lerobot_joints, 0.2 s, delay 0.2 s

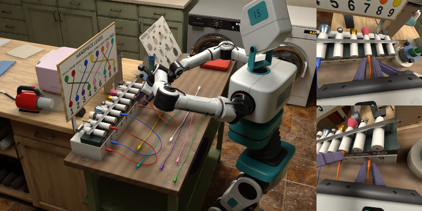R joints 93 2 -102 68 -97 39 -117, 611 167 57, 42 53 -73, 28 -85 -45, 21. L joints 123 51 -120 109 -105 55 -93, 592 235 141, 63 -7 -78, 28 -91 31, 21. Torso joints 358. Base. Camera -479 1401 1119, 52 -65 -55, -78 -63 0
{"right_j1.pos": 93.5, "right_j2.pos": 1.9, "right_j3.pos": -102.3, "right_j4.pos": 68.3, "right_j5.pos": -97.0, "right_j6.pos": 38.8, "right_j7.pos": -116.6, "right_grip.pos": 16, "left_j1.pos": 122.6, "left_j2.pos": 51.5, "left_j3.pos": -119.8, "left_j4.pos": 109.4, "left_j5.pos": -105.0, "left_j6.pos": 55.4, "left_j7.pos": -92.9, "left_grip.pos": 16, "t1.pos": 357.7, "forward.pos": 0.0, "left.pos": 0.0, "turn_left.pos": 0.0}

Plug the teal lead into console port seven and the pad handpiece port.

{"right_j1.pos": 101.8, "right_j2.pos": 11.2, "right_j3.pos": -101.4, "right_j4.pos": 84.0, "right_j5.pos": -98.7, "right_j6.pos": 44.3, "right_j7.pos": -106.3, "right_grip.pos": 16, "left_j1.pos": 127.4, "left_j2.pos": 52.2, "left_j3.pos": -120.0, "left_j4.pos": 114.0, "left_j5.pos": -103.1, "left_j6.pos": 60.0, "left_j7.pos": -89.6, "left_grip.pos": 16, "t1.pos": 358.9, "forward.pos": 0.1, "left.pos": 0.0, "turn_left.pos": 0.0}
